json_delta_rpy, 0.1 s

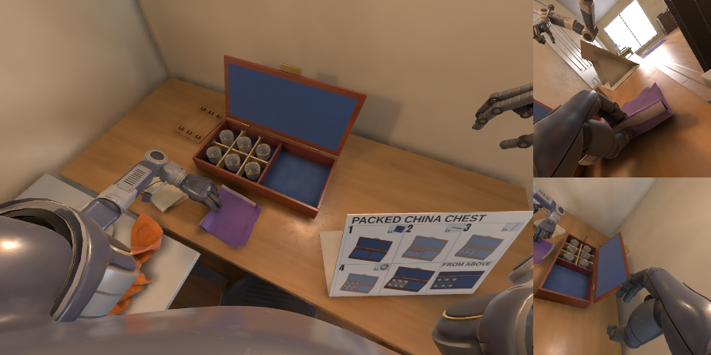R 428 -360 1198, 15 21 -97, 55 79 26, 42, tips 15 18 125, 24 75 125, 6 75 125, -10 40 66, -21 39 60. L 352 233 810, -12 -45 -88, 23 85 -47, 0, tips 16 -43 123, 23 -57 125, 5 -56 124, -10 -43 56, -22 -42 51. Base. Head 9 59. Camera 100 10 1478, 51 8 -86, 16 -99 0

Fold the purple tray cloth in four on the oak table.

{"left": {"position": {"x": -0.2, "y": 1.0, "z": 0.1}, "thumb": {"thumb_x": -1.3, "thumb_y": 14.8, "thumb_z": 4.0}, "index": {"index_x": 0.9, "index_y": -6.4, "index_z": 2.1}, "middle": {"middle_x": 0.4, "middle_y": -6.9, "middle_z": 2.9}, "little": {"little_x": -0.1, "little_y": -0.8, "little_z": 1.1}}}
